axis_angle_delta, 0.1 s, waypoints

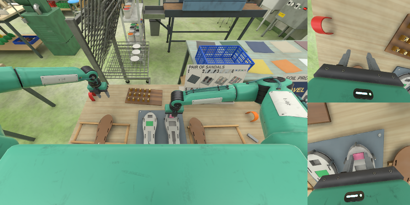R 441 -126 847, 0 0 -100, 0 -100 0, 33. L 576 365 899, 0 0 -100, 7 -100 0, 52. Base. Head 0 57. Camera 126 1 1504, 55 0 -84, 0 -100 0

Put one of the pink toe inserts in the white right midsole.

right position: 0.0 0.0 0.1; gripper: 4.3
left position: 0.0 -0.1 0.0; rotation: 1.00 0.04 -0.03 0.1
base: 0.0 0.0 0.0
head: -0.2 0.0
